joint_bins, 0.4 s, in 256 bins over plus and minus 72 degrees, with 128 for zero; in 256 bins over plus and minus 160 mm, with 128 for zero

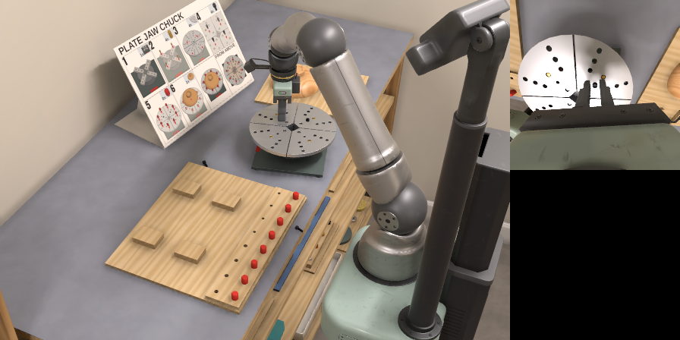R joints 10 32 -39 101 23 56 101, 441 -321 99, 0 0 -100, 38 -93 0, 16. Torso joints 479. Base. Camera -130 1112 1205, 32 -70 -65, -91 -42 0

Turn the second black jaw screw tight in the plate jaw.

141 124 146 128 116 125 57 38 128 128 128 128
